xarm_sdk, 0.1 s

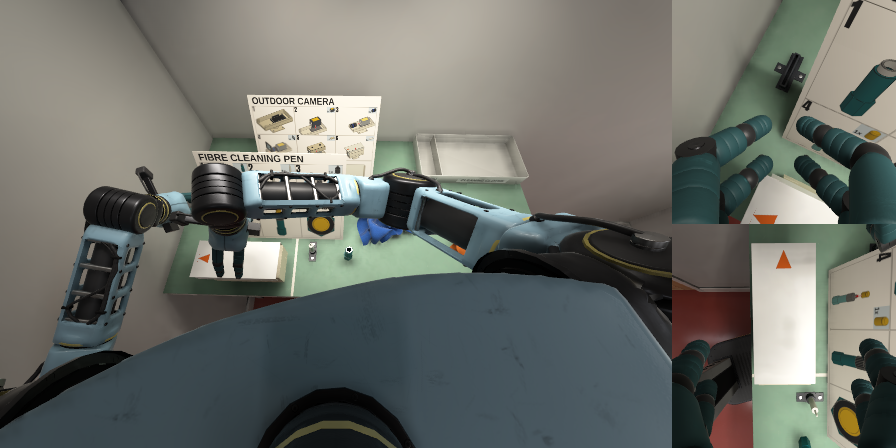R 323 166 264, 8 28 -96, 97 -26 0, 112, tips 19 -66 131, 19 67 131, -19 66 131, -19 -66 132. L 464 298 228, 50 8 -86, 16 -99 0, 18, tips 18 17 131, 19 -17 131, -19 -17 131, -19 17 131. Base. Head -14 66. Camera 111 -12 742, 39 -10 -91, -24 -97 0
right.set_servo_cartesian([322.7, 166.4, 264.4, 179.7, -16.9, 74.9])
right.set_gripper_position(850)
right.move_thumb(18.7, -65.6, 131.2)
right.move_index(18.6, 66.6, 130.9)
right.move_middle(-18.6, 65.7, 131.1)
right.move_ring(-18.6, -66.2, 131.6)
left.set_servo_cartesian([464.2, 298.2, 228.4, -179.9, -30.3, 9.1])
left.set_gripper_position(137)
left.move_thumb(18.1, 17.1, 131.0)
left.move_index(18.6, -17.2, 131.2)
left.move_middle(-18.6, -17.0, 130.7)
left.move_ring(-18.6, 16.6, 130.8)
base.move(0.0, 0.0, 0.0)
head.move(-13.8, 66.0)

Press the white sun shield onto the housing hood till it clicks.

finish()
